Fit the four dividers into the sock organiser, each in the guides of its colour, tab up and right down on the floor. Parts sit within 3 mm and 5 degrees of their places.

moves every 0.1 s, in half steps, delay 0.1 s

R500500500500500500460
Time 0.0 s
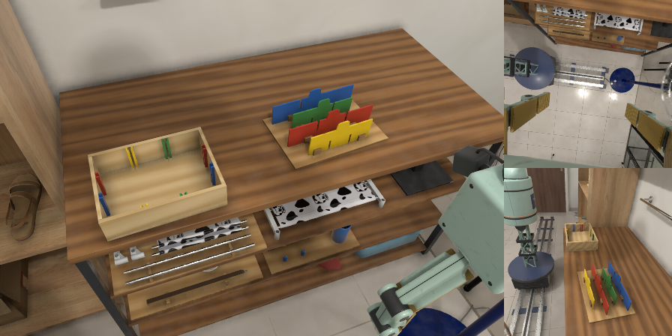C550 R568623296500600500595500532176e511436284

R500496508500502500460
R501490520500506500460
R499484543500512500460
R498484568500518500460
R498488598500526500460
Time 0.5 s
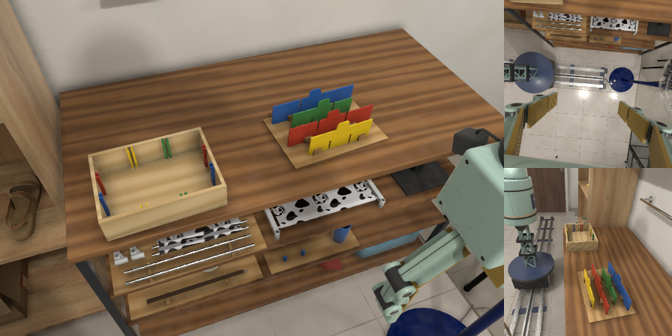C550 R568620304500600500597500524135e509435288

R499494620500532500460
R497498632500536500460
R497500635503536500460
R496502633503536500460
R498502633503536500460
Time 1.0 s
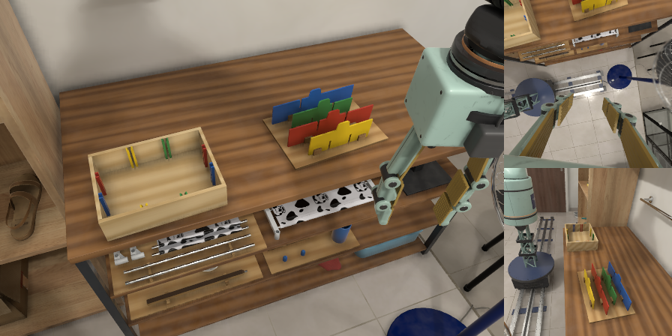C550 R567620338500600498600500492062e506439309

R499502636504538498469
R499500636506538500500
R497502635506536500500
R497502635506536500500
R497502635504536498500
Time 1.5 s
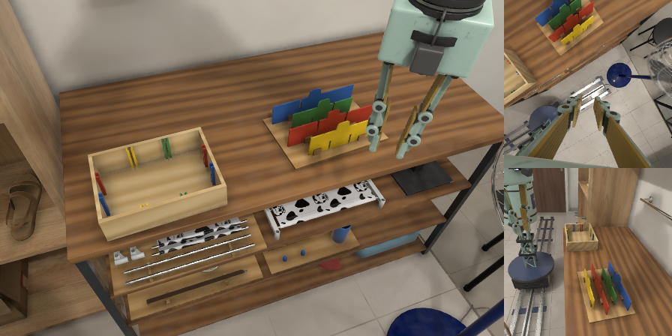C550 R566620374500600498591500458031e503447330

R500500635504536498500
R499502636506538500500
R499502636506538500500
R498502633504536498500
R498502633504536498500
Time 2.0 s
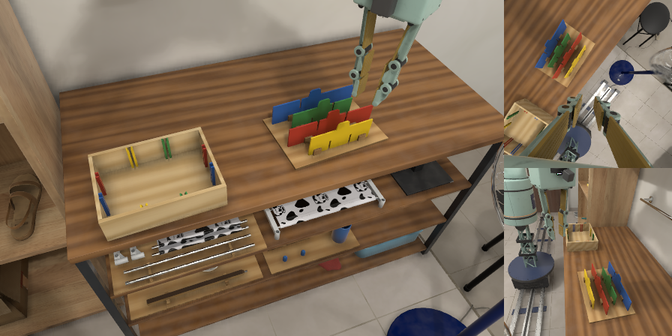C550 R565619409499600498571499430031e500459349

R500502635504536498500
R501502633504536498500
R499504623506534497500
R498504603506528497500
R501500576507520498500
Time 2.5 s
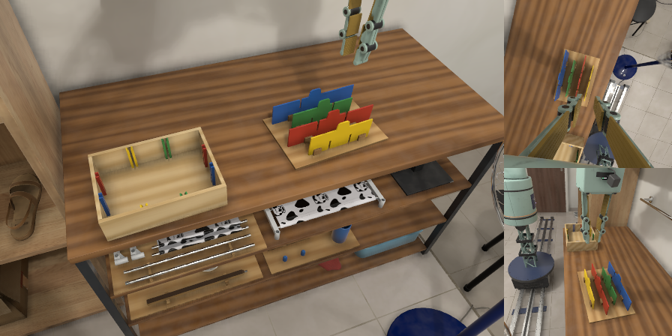C550 R564620442500600497546498411031e498475367

R503502551506514500500
R503502524
R503500508504502498500
hold
R501500499
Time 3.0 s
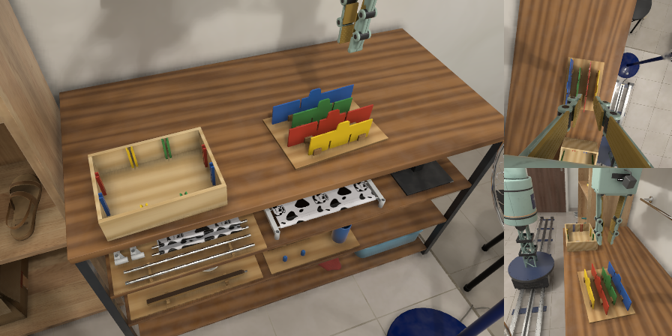C550 R564620449500600499540499408031e498479370

hold
hold
R500500500
R500506500e501508499
R500518500e500518500
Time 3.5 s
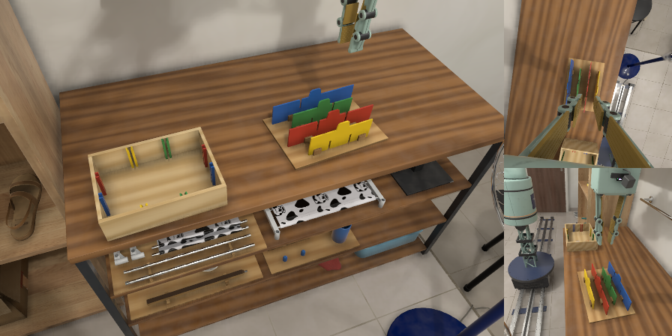C550 R564620449500600500540500408031e498479370

R500532500e500530500
R500540500e501538501
R499550499e501546501
R500552500e501548501
R500550500e501548501
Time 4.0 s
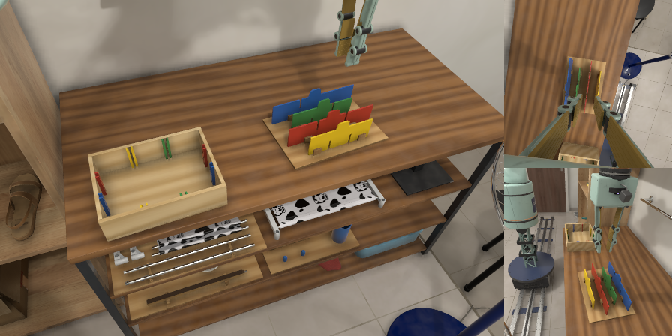C550 R564632449500600500540500408031e498489370

R500544500e500544500
R500544500e500544500
R500544500e500544500
R500546500e500544500
R500542500e501542499
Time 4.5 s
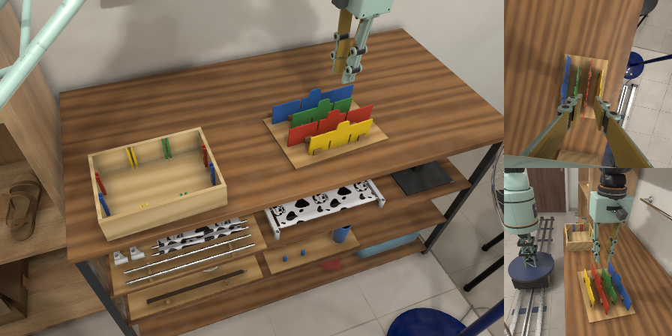C550 R564644449500600500540500408031e498501370

R500540500e501542499
R500542500e500544500
R500544500e500544500
R500544500e500544500
R500544500e500544500
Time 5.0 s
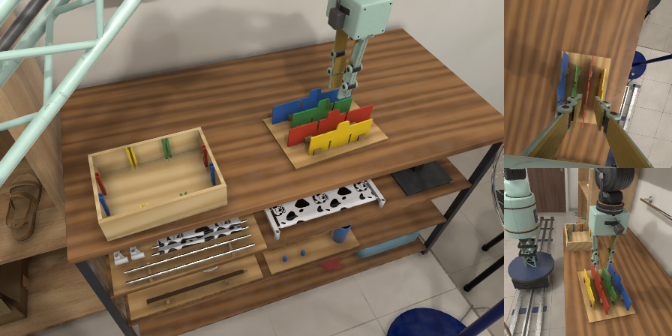C550 R564655449500600500540500408031e498513370

R500544500e500544500
R500542500e500544500
R500536500e500542497
R500528500e500534497
R500516500e500520497
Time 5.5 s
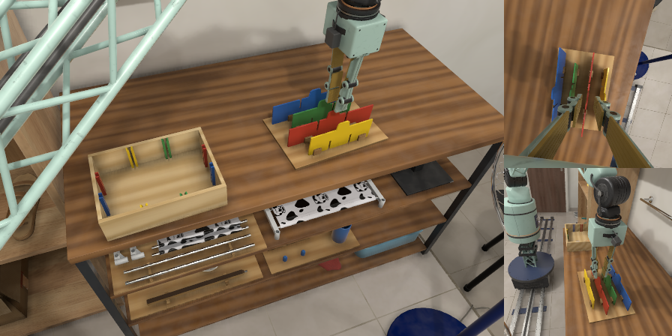C550 R564666449500600500540500408031e498524370

hold
R500500500
hold
hold
R499512501
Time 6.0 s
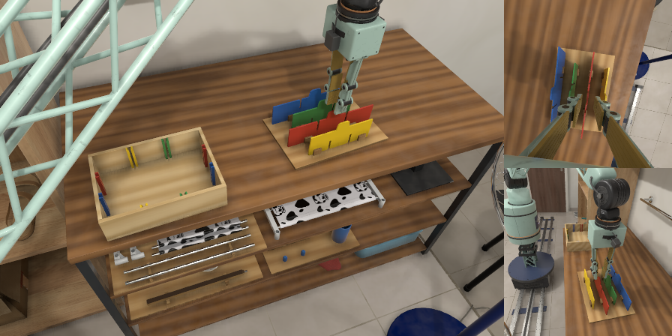C550 R564666449500600500540500408031e498524369

R499524501
R499536501
R499540501
R500534500
R500524500
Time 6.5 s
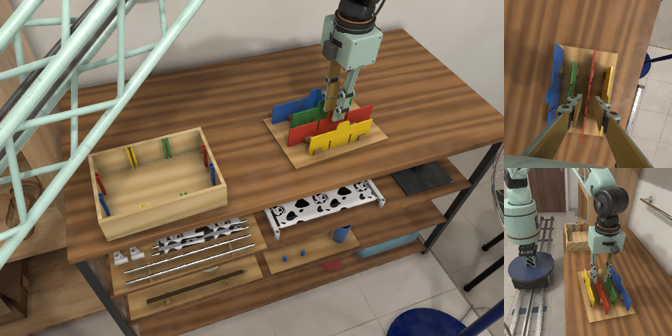C550 R564674450500600500540500408031e499529372

R500510500
hold
hold
hold
R500500500500500500468
hold
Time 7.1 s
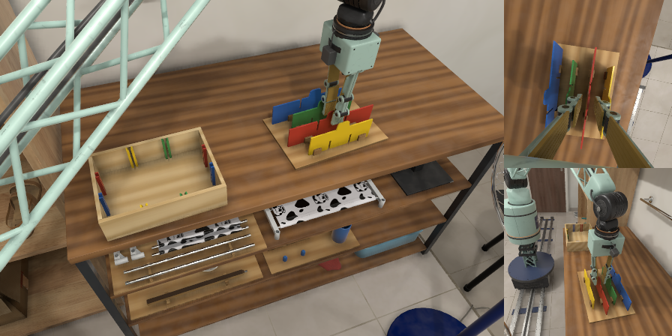C550 R564675450500600500540500408031e500529372

hold
hold
hold
hold
R500494500
R500482500
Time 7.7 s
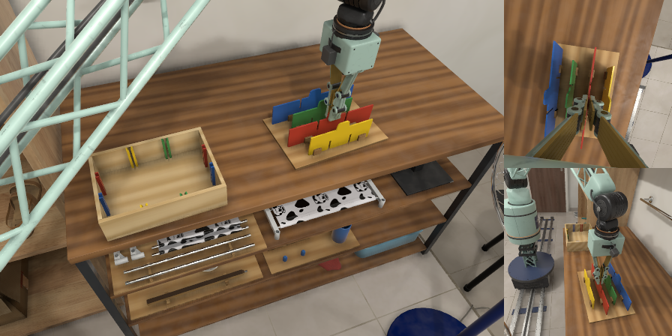C550 R564675450500600500540500408003e499529372

R500458500
R500432500
R500412500
R500404500
R493414496
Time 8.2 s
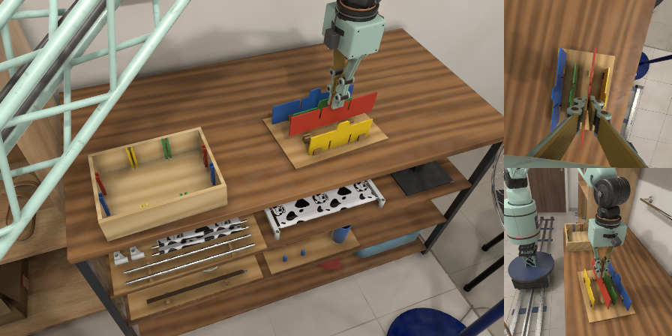C550 R564660450501600500540500408003e496520368

R480436493
R458462487
R435482479499502501500
R411496468
R390500460
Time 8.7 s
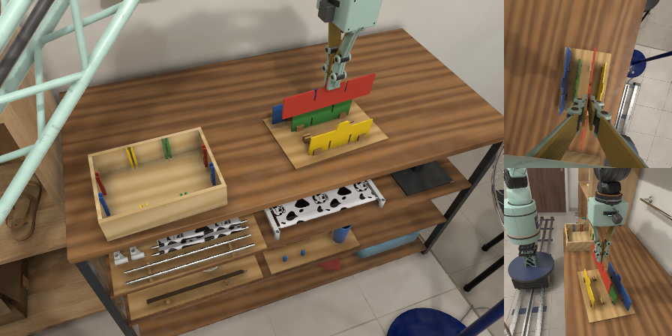C550 R553647446501600501539500408003e487506362

R377498457497500503500
R375496457497502506500
R376498455
R376498455
R375498457495500506500
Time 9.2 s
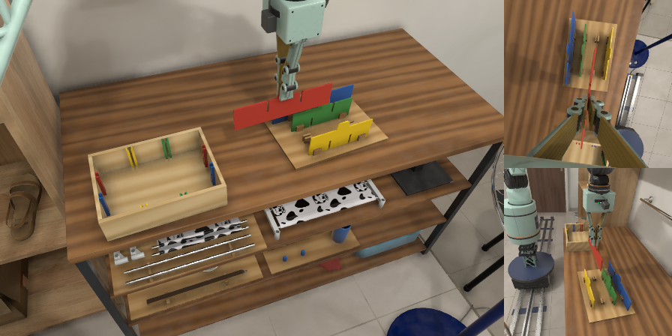C550 R521647434501600501538501408003e468488355

R375500457
R375500457496502507500
R375500457
R376498458
R375500457
